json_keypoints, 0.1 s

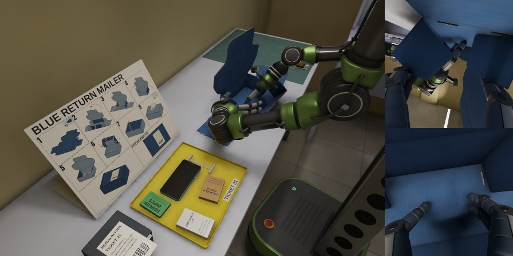R 438 -18 22, 43 -5 -90, 0 -100 5, 72, tips 0 -45 145, 12 44 147, -12 44 146. L 414 107 88, -2 -99 -13, 99 -1 -11, 126, tips 0 72 147, 12 -75 146, -12 -70 147. Base. Camera 13 850 667, 50 -56 -66, -74 -67 1
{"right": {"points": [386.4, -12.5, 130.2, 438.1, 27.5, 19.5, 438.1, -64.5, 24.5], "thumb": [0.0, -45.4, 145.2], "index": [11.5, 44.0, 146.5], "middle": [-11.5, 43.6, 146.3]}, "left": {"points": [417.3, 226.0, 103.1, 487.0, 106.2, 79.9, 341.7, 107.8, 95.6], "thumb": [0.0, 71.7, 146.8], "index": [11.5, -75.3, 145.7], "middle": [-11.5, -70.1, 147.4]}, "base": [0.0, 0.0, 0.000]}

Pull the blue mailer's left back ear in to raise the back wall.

{"right": {"points": [385.9, -12.1, 115.9, 435.9, 31.8, 3.7, 435.7, -70.3, 10.3], "thumb": [0.0, -56.7, 144.9], "index": [11.5, 43.6, 146.5], "middle": [-11.5, 41.7, 147.8]}, "left": {"points": [421.9, 224.9, 94.9, 484.2, 105.1, 71.0, 352.8, 106.6, 89.3], "thumb": [0.0, 64.3, 148.9], "index": [11.5, -65.8, 149.5], "middle": [-11.5, -65.1, 148.9]}, "base": [0.1, 0.1, 0.000]}
